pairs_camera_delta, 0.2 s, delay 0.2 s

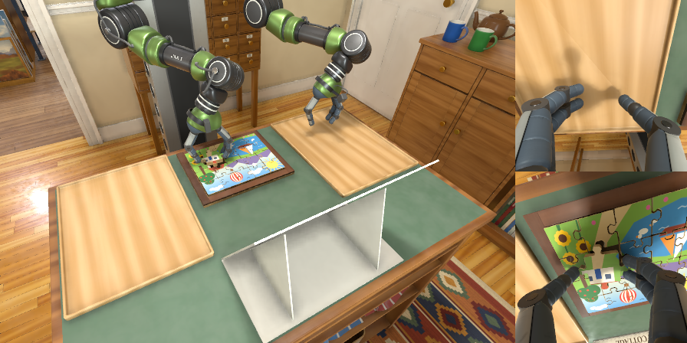R -134 -48 842, 5 76 64, 94 -25 23, 61, tips 0 -39 146, 12 38 147, -12 39 147. L 208 -171 957, -2 74 68, -94 22 -26, 50, tips 0 34 145, 12 -33 147, -12 -33 147. Base. Camera 585, 2 -74 -68

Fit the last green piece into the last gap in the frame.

R: position x=+8 y=+1 z=+6 rotation rx=+2.4 ry=-6.2 rz=-1.3 grip=-15 thumb thumb_x=+0 thumb_y=+5 thumb_z=-1 index index_x=+0 index_y=-3 index_z=+0 middle middle_x=+0 middle_y=-5 middle_z=+0 | L: position x=+0 y=+0 z=+0 grip=+1 thumb thumb_x=+0 thumb_y=+0 thumb_z=+0 index index_x=+0 index_y=+0 index_z=+0 middle middle_x=+0 middle_y=+1 middle_z=+0 | base forward=+0 left=+0 turn_left=+0.0
